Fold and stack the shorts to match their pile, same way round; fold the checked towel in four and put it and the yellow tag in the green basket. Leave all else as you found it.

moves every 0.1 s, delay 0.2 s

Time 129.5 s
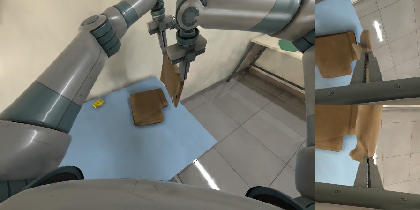C552 R530579354515597520593479529004e602518322 L512580414523597495593480530007e452532346 E505552

hold
hold
hold
hold
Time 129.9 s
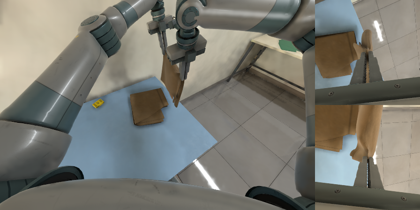C552 R530579354515597520593479529004e602518322 L512580414523597495593480530007e452532346 E505552

R503501499500500499500 L502501498
R506504500500500498500 L506503499501500499500
R510507500500501497500 L510506499501501498500
R511508501500501497500 L511507500502501497500
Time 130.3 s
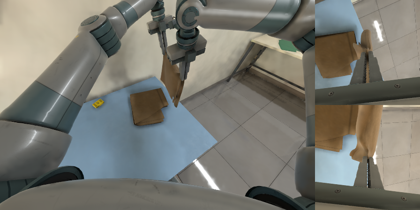C552 R530579354515597520593479529004e602518322 L512580414523597495593480530007e452532346 E505552

R512509501500501497500 L512509500502501497500
R511510501500501496500 L511510500502500496500
R511511500500501496500e502503500 L511511500502500496500
R510512500500501495500e500499500 L509512499502501496500
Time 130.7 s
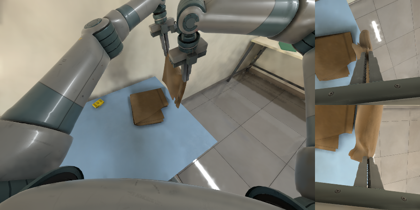C552 R533582355518596520593476529003e603520322 L515582415525597496593478529007e454534346 E505552

R508513500500501495500e497495500 L507513499502501496500
R505515499500501495500e494496502 L505514499502501496500
R501517499e494500503 L502516499
R498518498e495508505 L498518498501500498500
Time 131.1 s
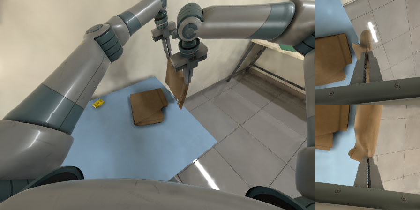C552 R537586355523595519592472528003e604520322 L519587416529596497592473528007e452538347 E505552

R495519497e495512506 L495519497
R493520497 L493520496
R492521496 L491521495
R490521496 L490520495
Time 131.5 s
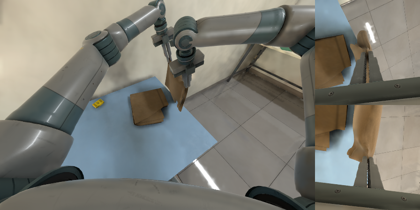C552 R538593356526594519591469527003e602521323 L520593416532595499591470527007e449543348 E505552

R489520495 L488521495
R486520494 L486520494
R484520494 L484520494
R482519493 L481519493
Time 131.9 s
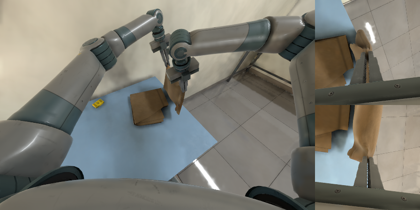C552 R535601355527594519591469527003e599525326 L517601415532595499591470528007e443549348 E505552

R480518493 L480516493
R479515492 L478514492e477510498
R478512492 L477511491e476507498
R476509491 L476509491
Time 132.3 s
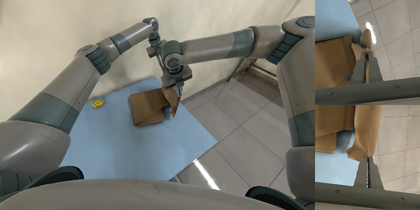C552 R530607353527594519591469527003e594530329 L512608413532595499591470528007e435554348 E505552

R474507490 L474508490
R473507490 L473507490
R473507490e473505507 L473507490
R475509491e474505506 L475508491
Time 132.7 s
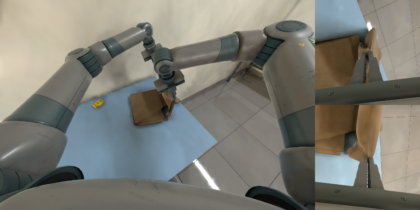C552 R521612351527594519591469527003e586532332 L503612411532595499591469528007e425556347 E505552

R476510491 L476509491
R478512491 L478512492500500499500
R479514492500500499500 L479514492
R480515493 L480515492
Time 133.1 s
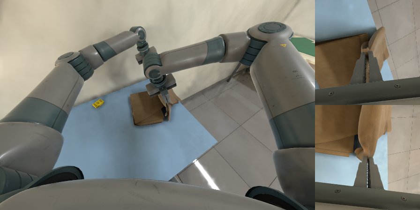C552 R513615348527594519591469527003e577534334 L495615408532595499591469527007e415559345 E505552

R481517493 L480516492500501499500
R481518492501500499500 L481517493
R482518493 L482517493
R482518493 L483517493501500499500
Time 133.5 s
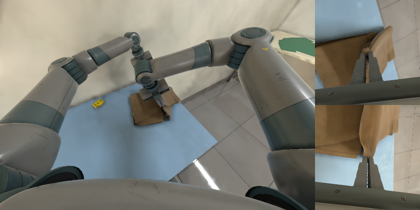C552 R506620346528594519591468527003e569538336 L488620406533594499591469528007e407563343 E505552

R483517493500500499500 L482517493
R484517493 L483517493501500499500
R484516493 L483517494500500499500e487507493
R484516493 L484515494e488506493
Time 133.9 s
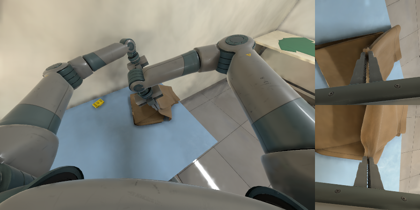C552 R498628344529594520590466527003e561543337 L480627404534594499590467527007e401567340 E505552

R484514494501501499500 L484514494500500499500
R485513494 L485513494
R485513494501500498500 L485513494501500498500
R486512494 L486511494
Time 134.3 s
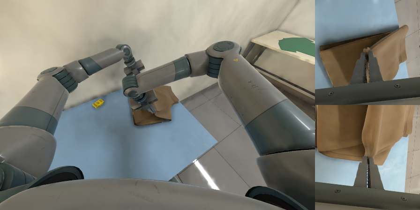C552 R493633342530594520590466527003e554547337 L475633402535594500590466527007e396570337 E505552

R487511494501500498500 L487510494501500498500
R488510495 L487509495
R489510495 L488509495
R490509495500500499500 L488509495501500499500
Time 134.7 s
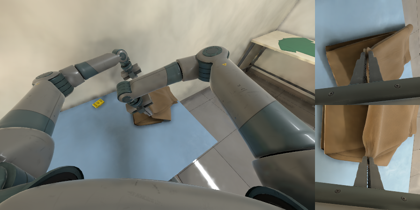C552 R488638341532593520589464527003e547551336 L470638401537593500589464527007e391573334 E505552

R490508495 L490508495
R491507496501500499500 L491507496501500499500
R492506496501500499500 L492505497500500499500
R494505496 L493505497
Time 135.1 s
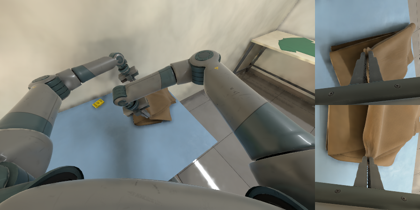C552 R484642339533592520589462526003e541554335 L465642399539592501589462527007e387575331 E505552

R496503497
hold
hold
hold
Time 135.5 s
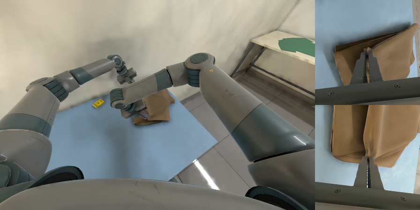C552 R481644339534591521588461526003e538556335 L463644399540592501588461527007e385577330 E505552

hold
hold
hold
R502499499
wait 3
R498499497 L498499497501500500500
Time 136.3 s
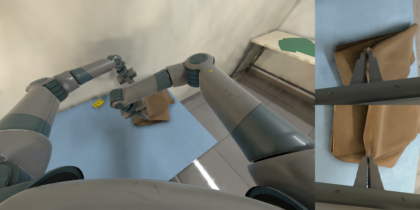C552 R481644339534592521588461526003e538556335 L463644399540592501588461527007e385577330 E505552

R496500496499500499500 L496500496
R492501494 L493501495
R490502493499501499500e488502497 L491502494502500500500
R489503492499501499500e484502496 L490502493
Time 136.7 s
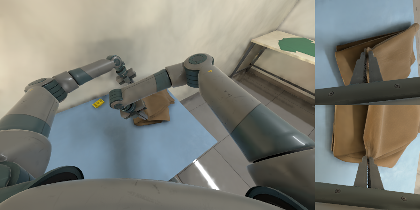C552 R480644338534591521588461526004e537556335 L462644398540592501588461527007e384577329 E505552

R488503492499501499500 L489503492502499499500
R486503491499501499500 L489503492502499499500
R486504492499501499500 L487504492
R486504492 L488504493
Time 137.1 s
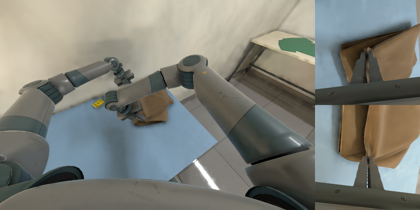C552 R476646336536591519588459526004e532556333 L458645396541591503588460526007e380577326 E505552

R486505493500500499500 L488504494501500500500
R487504494 L489504495501500499500
R488504495 L489504496
R490503496 L490503497
